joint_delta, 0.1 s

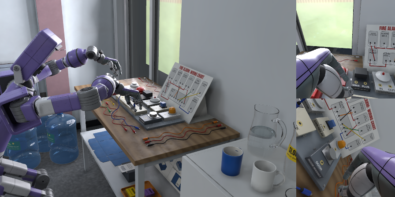R joints 141 34 -101 96 47 -84 49, 670 -184 922, 19 -52 -83, 98 13 15, 7, tips 15 31 124, 15 64 126, 7 43 74, -10 40 66. L joints 130 49 -71 83 67 -64 71, 715 222 1012, 30 -47 -83, -90 -42 -9, 7, tips 15 -31 125, 16 -62 126, 6 -44 74, -10 -40 66. Torso joints 258. Base. Camera 63 -1528 1552, 42 83 -36, 90 -44 1

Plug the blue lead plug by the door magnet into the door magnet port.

R496476464513460475468499t500500500i500500500m500500500r500500500 L496512507491511504477500t499501500i500500500m500500500r500500500 B500500500
